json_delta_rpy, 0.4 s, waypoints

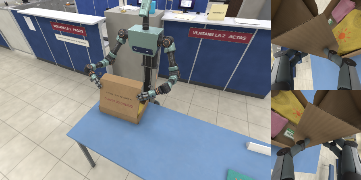R 607 -199 263, 33 82 -47, 52 26 82, 38, tips 0 -25 143, 12 35 146, -12 26 145. L 579 197 262, 44 -76 -48, -55 19 -81, 45, tips 0 30 144, 12 -36 146, -12 -29 146. Base. Camera 1334 559 1122, -65 -35 -67, -46 89 -2

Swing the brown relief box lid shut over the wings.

{"right": {"position": {"x": -14.5, "y": -1.2, "z": -18.1}, "rotation": {"roll": 0.4, "pitch": -3.1, "yaw": -0.1}, "grip": 0.27, "thumb": {"thumb_x": 0.0, "thumb_y": -1.2, "thumb_z": 2.5}, "index": {"index_x": 0.0, "index_y": -8.0, "index_z": 0.0}, "middle": {"middle_x": 0.0, "middle_y": 0.0, "middle_z": 1.0}}, "left": {"position": {"x": -14.6, "y": -1.3, "z": -17.5}, "rotation": {"roll": 0.1, "pitch": -3.1, "yaw": 0.0}, "grip": 0.32, "thumb": {"thumb_x": 0.0, "thumb_y": -1.8, "thumb_z": 0.9}, "index": {"index_x": 0.0, "index_y": 7.1, "index_z": -0.1}, "middle": {"middle_x": 0.0, "middle_y": 1.1, "middle_z": 0.1}}, "base": {"forward": 0.2, "left": 0.0, "turn_left": 0.0}}
